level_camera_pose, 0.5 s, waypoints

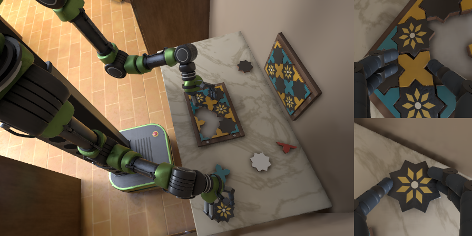R 76 785 18, 37 76 -53, -74 -11 -66, 54, tips 0 -37 146, 12 29 146, -12 40 147. L 53 772 468, 59 77 -24, -65 27 -71, 41, tips 0 30 146, 12 -28 147, -12 -29 147. Camera 1670, -11 89 44, 99 12 0
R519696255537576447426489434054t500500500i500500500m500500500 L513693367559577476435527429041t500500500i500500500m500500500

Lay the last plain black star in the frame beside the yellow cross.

R519695257538577448428489431039t500507499i500499500m500488499 L515692369560577477438526426065t500514500i500486500m500486500
